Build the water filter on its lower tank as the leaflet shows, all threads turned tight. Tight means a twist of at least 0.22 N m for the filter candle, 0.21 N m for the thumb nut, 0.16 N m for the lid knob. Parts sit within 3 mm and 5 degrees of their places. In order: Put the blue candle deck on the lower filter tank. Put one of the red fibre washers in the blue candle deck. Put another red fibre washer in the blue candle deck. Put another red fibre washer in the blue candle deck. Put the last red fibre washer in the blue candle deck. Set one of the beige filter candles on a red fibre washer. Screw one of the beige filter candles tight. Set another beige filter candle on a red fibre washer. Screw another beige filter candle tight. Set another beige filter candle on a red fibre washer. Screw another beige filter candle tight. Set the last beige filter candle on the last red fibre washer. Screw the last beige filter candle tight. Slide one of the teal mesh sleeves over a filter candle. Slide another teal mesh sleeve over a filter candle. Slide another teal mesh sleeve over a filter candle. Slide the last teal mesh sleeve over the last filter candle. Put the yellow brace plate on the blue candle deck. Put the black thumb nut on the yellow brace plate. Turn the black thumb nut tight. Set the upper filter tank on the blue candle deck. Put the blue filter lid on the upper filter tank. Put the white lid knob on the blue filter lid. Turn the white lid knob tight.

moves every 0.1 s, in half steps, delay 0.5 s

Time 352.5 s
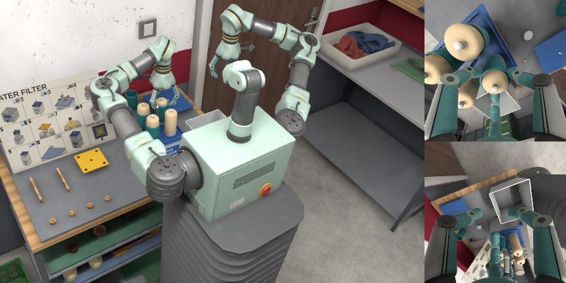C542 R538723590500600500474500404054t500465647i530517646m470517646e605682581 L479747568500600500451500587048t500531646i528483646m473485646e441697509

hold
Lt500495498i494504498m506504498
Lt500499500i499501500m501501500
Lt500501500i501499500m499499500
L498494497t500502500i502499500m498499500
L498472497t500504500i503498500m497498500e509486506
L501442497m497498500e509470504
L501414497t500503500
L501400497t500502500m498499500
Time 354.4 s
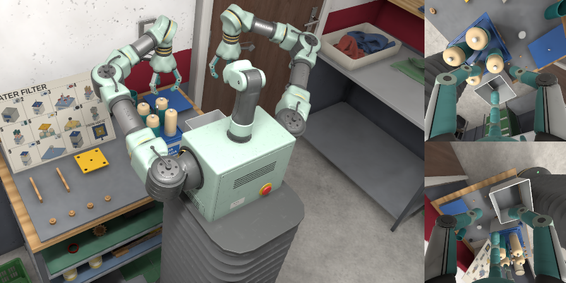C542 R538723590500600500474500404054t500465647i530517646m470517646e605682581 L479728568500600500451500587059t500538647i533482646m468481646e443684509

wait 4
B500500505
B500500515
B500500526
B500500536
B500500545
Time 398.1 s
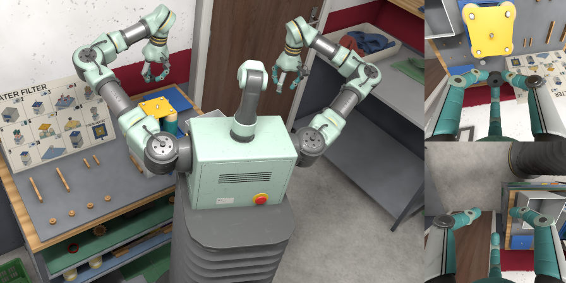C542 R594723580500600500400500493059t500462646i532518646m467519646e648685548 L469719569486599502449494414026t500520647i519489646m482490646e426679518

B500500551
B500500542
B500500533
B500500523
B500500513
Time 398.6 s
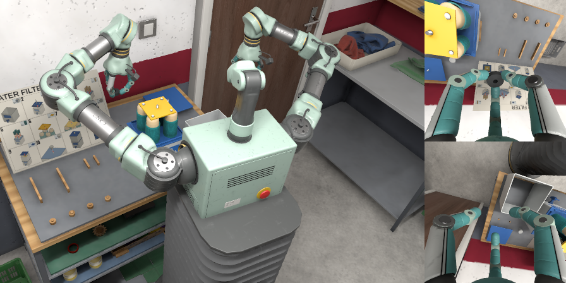C542 R554723590500600500407500463059t500462646i532518646m467519646e620685574 L438719542486599498477494403026t500520647i519489646m482490646e413679484

hold
hold
hold
hold
hold
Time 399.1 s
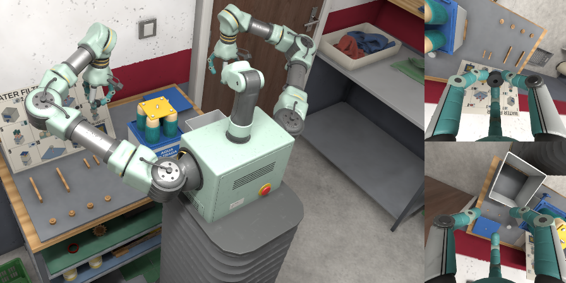C542 R535723590500600500413500450059t500462646i532518646m467519646e602685583 L427719525487599496491494401026t500520647i519489646m482490646e411679465

L525504510500508500500
L552512527500518500500
L582522546500528500500
L595526557500532500500
L606526562500534500500
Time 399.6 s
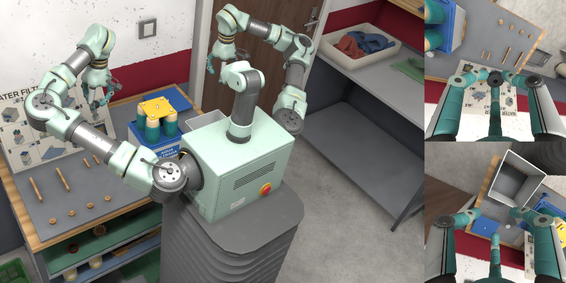C542 R534723590500600500414500449059t500462646i532518646m467519646e601685584 L427719525486599495492494400026t500520647i519489646m482490646e411679464

L607526561501536497500
L606526559501536497500
L605528558502536499500
L604528559500534500500
L600526556500534500500
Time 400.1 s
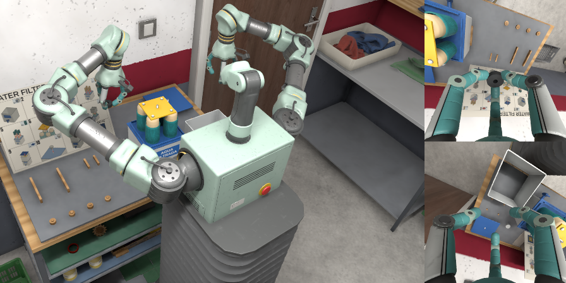C542 R534723590500600500414500449059t500462646i532518646m467519646e601685584 L439722532486599497478494403026t500520647i519489646m482490646e415681474

L586522548500530500500
L568516538503524501500i492507496m509506496
L539510521
L516504507502506499500
hold
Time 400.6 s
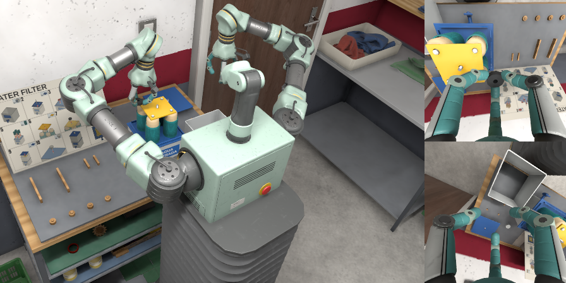C542 R534723590500600500414500449059t500462646i532518646m467519646e601685584 L463729547486599501452494412026t500520647i519489646m482490646e427685493

hold
hold
hold
hold
L500498496
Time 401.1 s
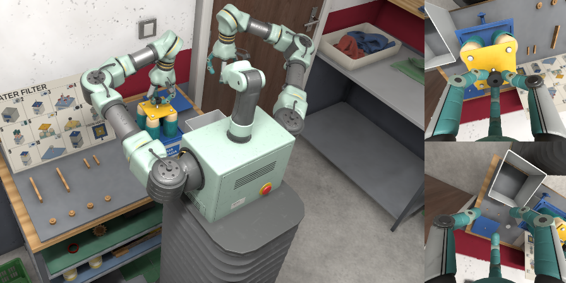C542 R534723590500600500414500449059t500462646i532518646m467519646e601685584 L476733555486599503439494421026t500521647i519490646m482489646e437687503

L496498493
hold
hold
hold
hold
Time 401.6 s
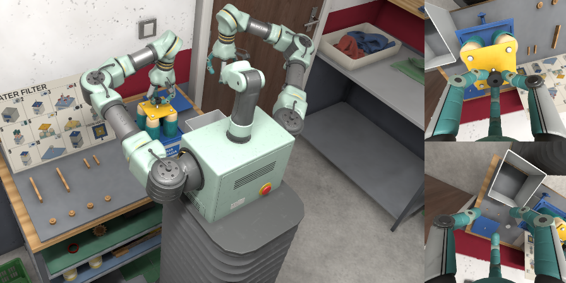C542 R534723590500600500414500449059t500462646i532518646m467519646e601685584 L476733555486599503439494421026t500521647i519490646m482489646e437687503

L503500498i492505496
L505502497
L505506497
L502508496
L500510496
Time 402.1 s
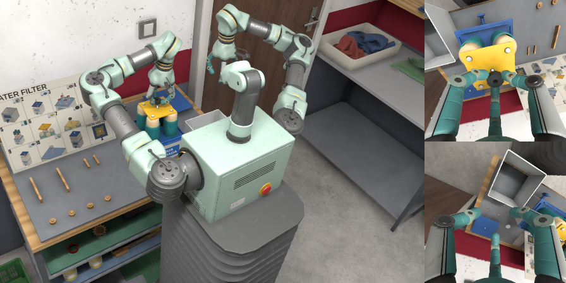C542 R534723590500600500414500449059t500462646i532518646m467519646e601685584 L476733555486599503439494421026t500521647i519490646m482489646e436687502

L500510496
hold
hold
Lm508507496
hold
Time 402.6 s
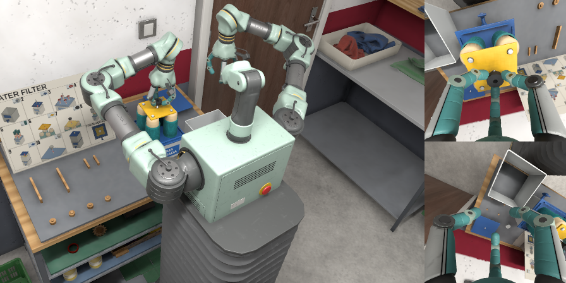C542 R534723590500600500414500449059t500462646i532518646m467519646e601685584 L477734555486599503439494421026t500520647i519489646m482489646e436688503

hold
L500502496
L498506497t500494498i494504498m506505497
Lt500498499i498501499m502502499
Lt500501500i501500500m499500500
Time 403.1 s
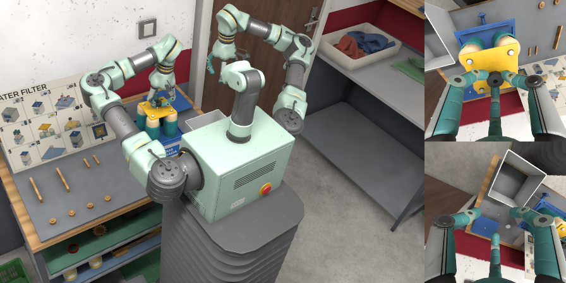C542 R534723590500600500414500449059t500462646i532518646m467519646e601685584 L477736555486599503439494421026t500520647i519489646m482490646e436689503

Lt500502500i502499500m498499500
Lt500503500i503499500m497498500
Lt500504500i504498500m497498500
Lt500505500i504498500m496498500
L499498498498500492500m497498500
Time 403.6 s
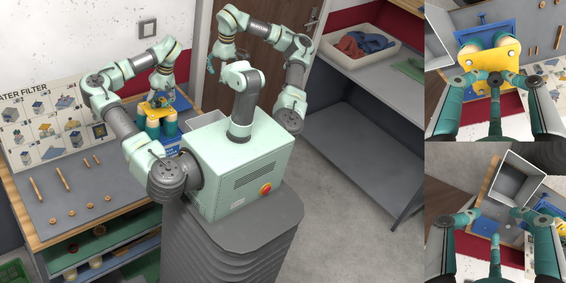C542 R534723590500600500414500449059t500462646i532518646m467519646e601685584 L476737555486599503439494421028t500522647i519488646m481489647e436690503

L499498498495500484500
L496498498495500480500
L495498496497500480500
L496498498499500487500
hold
hold
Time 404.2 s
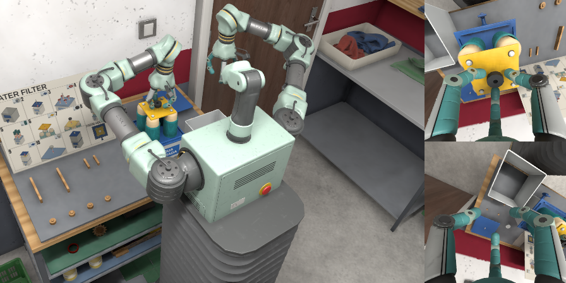C542 R534723590500600500414500449059t500462646i532518646m467519646e601685584 L477737555489599502439495421039t500528647i524486646m476486647e436690503

hold
L501498495500472500500
L500498496500444500500
L500498496500426500500
L499498498500430500500t500495500i497502501m504502500
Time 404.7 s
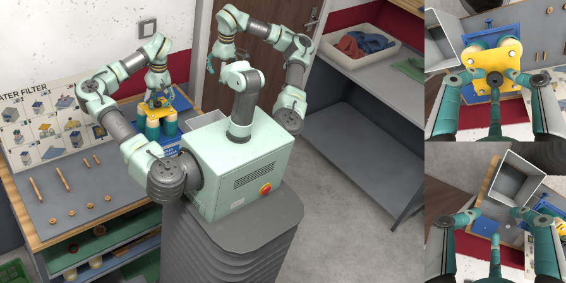C542 R534723590500600500414500449059t500462646i532518646m467519646e601685584 L476737555500600500438500421040t500528647i524486646m476486647e433694501

L501498497500454500500t500494500i491505501m505503500e503522505
L500498496500478500500t500494500i494503500
Lt500494500i494503500m505503500
L500498496500506500500t500498500i498502499m503502500
L501498497500534500500t500496498i493504497m505503498
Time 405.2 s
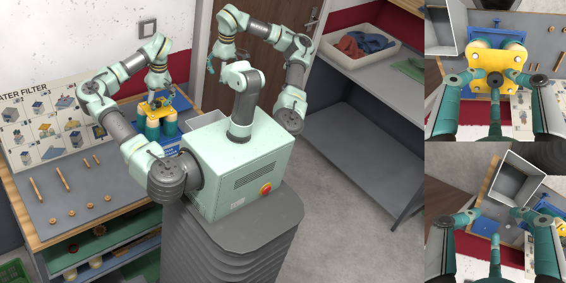C542 R534723590500600500414500449059t500462646i532518646m467519646e601685584 L476737555500600500467500406040t500528647i524486646m476486647e433695502

L501498497500568500500t500493496i489507494m508505495
L499498498500600500500t500492496i489508494m510505495
L498496497500620500500i490507495
L498496497500628500500t500492497m509503496
L498496497502632499500
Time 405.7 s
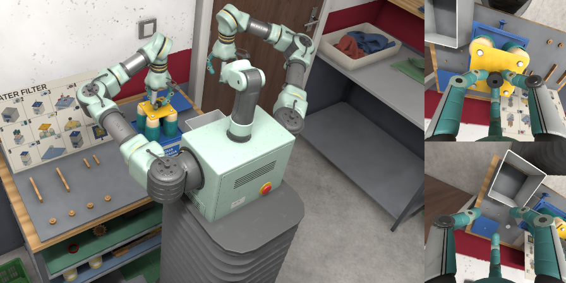C542 R534723590500600500414500449059t500462646i532518646m467519646e601685584 L476737555500600500479500402028t500522648i519488648m481489647e434698503

L499496498500632500500
L501496497500632500500
L501496497500632500500
L501496497499632498500e501484495
L501496497499632498500
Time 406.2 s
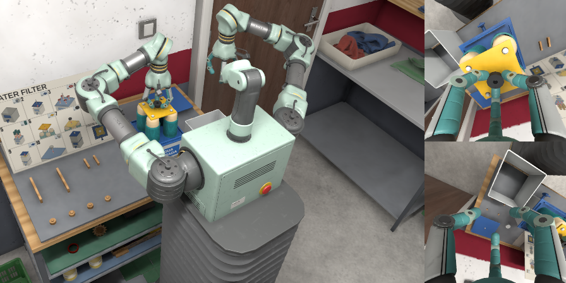C542 R534723590500600500414500449059t500462646i532518646m467519646e601685584 L476737555499600500414499449026t500522646i517489647m481490646e433692501

L501496497500632500500
L501496497500634500500i491508495m509503496
L501496497500634500500
L501496497500634500500
L500496496500632500500t500491496i489509494m511504495
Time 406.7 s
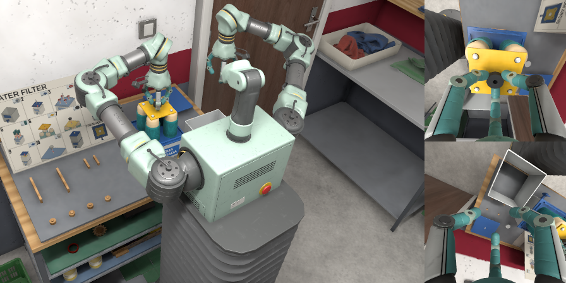C542 R534723590500600500414500449059t500462646i532518646m467519646e601685584 L476737555500600500412500547026t500521646i517489647m482490646e433686500

L500496496500632500500t500493497i490508495m509503496
L500496496499632498500
L500496496499632498500
L500496496500632500500
L500496496500632500500e502496499
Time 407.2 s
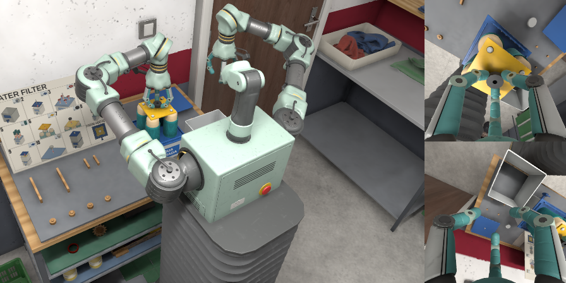C542 R534723590500600500414500449059t500462646i532518646m467519646e601685584 L476737555499600500485500599026t500521646i518489647m482490646e434681499

L500496496500634500500
L500496496499634498500
L500496496500634500500
L500496496500632500500
L500496496500632500500
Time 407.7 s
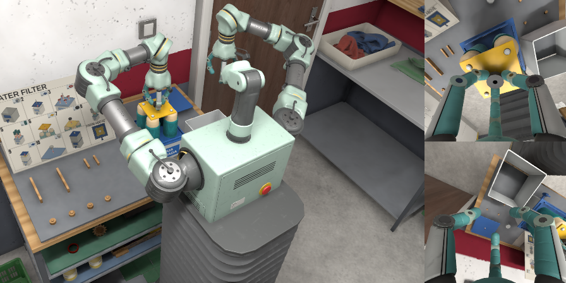C542 R534723590500600500414500449059t500462646i532518646m467519646e601685584 L476737555499600500583501556026t500521646i518490647m482489646e435676498

L498496497500632500500
L499496498500628500500
L498496497500614500500
L499496498500592500500
L501496497500558500500
